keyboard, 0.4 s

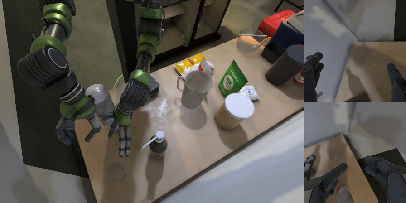R -222 490 147, -21 85 -48, -96 -27 -6, 36, tips 0 -25 145, 12 28 147, -12 28 147. L -135 639 171, -21 65 -73, -55 54 64, 126, tips 0 75 145, 12 -74 147, -12 -74 147. Camera 1662, 1 87 49, 100 -1 0

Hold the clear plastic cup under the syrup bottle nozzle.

R> d28 r20 s4 k4 e5 l1 x14 thumb 0 6 0 index 0 -6 0 middle 0 -6 0 L> a16 f37 s15 i3 q11 j11
